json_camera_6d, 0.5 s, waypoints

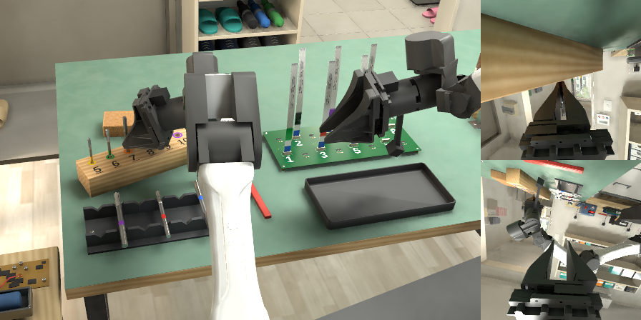R 149 -44 994, -97 23 -4, 20 70 -69, 25. L -211 -31 1114, -94 16 29, -14 60 -79, 5. Camera 721, 5 -80 -60
{"right": {"position": [0.149, -0.044, 0.994], "rotation": [0.133, 0.679, 0.722, 0.197, 0.696, -0.690], "gripper": 0.025}, "left": {"position": [-0.211, -0.031, 1.114], "rotation": [0.299, 0.783, 0.545, -0.142, 0.602, -0.786], "gripper": 0.005}}

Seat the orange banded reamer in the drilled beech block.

{"right": {"position": [0.149, -0.044, 0.994], "rotation": [0.132, 0.678, 0.723, 0.195, 0.697, -0.690], "gripper": 0.025}, "left": {"position": [-0.211, -0.028, 1.115], "rotation": [0.317, 0.790, 0.525, -0.150, 0.588, -0.795], "gripper": 0.027}}
